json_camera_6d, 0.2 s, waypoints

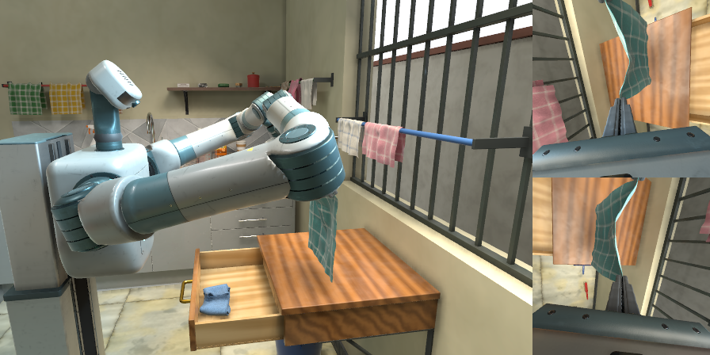R 172 36 905, 54 80 27, 83 -56 1, 2. L 139 -10 1106, 54 80 27, -82 57 -1, 2. Base. Camera 1372, -1 -97 -23
{"right": {"position": [0.172, 0.036, 0.905], "rotation": [-0.162, -0.222, 0.962, 0.828, -0.561, 0.010], "gripper": 0.002}, "left": {"position": [0.139, -0.010, 1.106], "rotation": [0.159, 0.219, -0.963, -0.825, 0.565, -0.008], "gripper": 0.002}, "base": [0.000, 0.000, 0.000]}

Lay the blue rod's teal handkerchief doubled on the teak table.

{"right": {"position": [0.164, 0.045, 0.908], "rotation": [-0.162, -0.222, 0.962, 0.829, -0.560, 0.010], "gripper": 0.000}, "left": {"position": [0.131, -0.003, 1.113], "rotation": [0.159, 0.218, -0.963, -0.825, 0.565, -0.008], "gripper": 0.000}, "base": [0.000, 0.000, 0.000]}
